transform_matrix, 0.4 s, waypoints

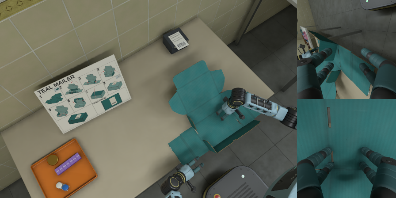R 499 -86 17, 0 0 -100, 0 100 0, 58, tips 19 -37 131, 19 37 131, -19 37 131, -19 -36 131. L 381 244 56, 6 -78 -62, 8 63 -78, 58, tips 19 37 131, 19 -37 131, -19 -37 132, -19 37 131. Base. Camera 344 538 1331, 33 -23 -92, -58 -81 -1
right matrix: -1.000 0.005 0.001 0.499 0.005 1.000 -0.001 -0.086 -0.001 -0.001 -1.000 0.017; gripper: 0.058; thumb: 0.019 -0.037 0.131; index: 0.019 0.037 0.131; middle: -0.019 0.037 0.131; ring: -0.019 -0.036 0.131
left matrix: -0.995 0.079 0.059 0.381 0.004 0.626 -0.780 0.244 -0.099 -0.776 -0.623 0.056; gripper: 0.058; thumb: 0.019 0.037 0.131; index: 0.019 -0.037 0.131; middle: -0.019 -0.037 0.132; ring: -0.019 0.037 0.131
base: 0.000 0.000 0.000

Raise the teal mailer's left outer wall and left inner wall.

right matrix: -1.000 0.010 -0.008 0.499 0.010 1.000 0.003 -0.087 0.008 0.003 -1.000 0.007; gripper: 0.054; thumb: 0.019 -0.037 0.132; index: 0.019 0.036 0.131; middle: -0.019 0.039 0.131; ring: -0.019 -0.039 0.132
left matrix: -0.999 -0.031 0.038 0.364 -0.048 0.639 -0.768 0.251 0.000 -0.769 -0.639 0.050; middle: -0.019 -0.036 0.132
base: 0.000 0.000 0.001
